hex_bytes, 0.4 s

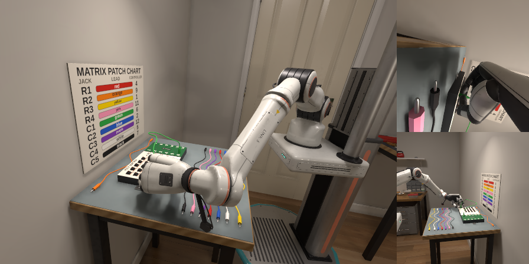R -107 372 540, -21 42 88, -98 -7 -20, 0, tips 20 49 155, 26 74 159, 9 65 89, -14 62 79, -31 60 72. Base. Camera 413, 3 34 94, 100 -9 0

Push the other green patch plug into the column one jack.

7497F77CA82B8D877BE6E8277AC8007F78B47DD80180084B8027E68357F87E6831800800800
